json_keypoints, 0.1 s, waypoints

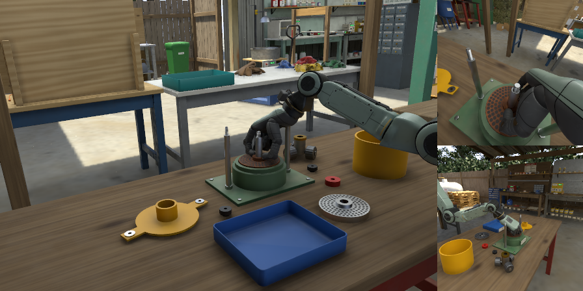R 755 18 77, 0 42 -91, 97 -24 -11, 19, tips 22 30 129, 23 82 131, 9 53 76, -13 50 68. Camera 217 865 459, 60 -74 -32, -79 -62 -4
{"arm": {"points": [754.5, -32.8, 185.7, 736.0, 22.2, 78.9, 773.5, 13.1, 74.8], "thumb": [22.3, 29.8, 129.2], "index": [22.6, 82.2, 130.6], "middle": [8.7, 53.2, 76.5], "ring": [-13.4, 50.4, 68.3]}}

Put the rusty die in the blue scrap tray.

{"arm": {"points": [752.5, -31.5, 203.4, 742.3, 20.8, 95.2, 765.8, 14.9, 92.9], "thumb": [24.3, 52.3, 119.2], "index": [26.8, 59.2, 119.2], "middle": [8.7, 52.8, 76.8], "ring": [-13.4, 51.4, 67.4]}}
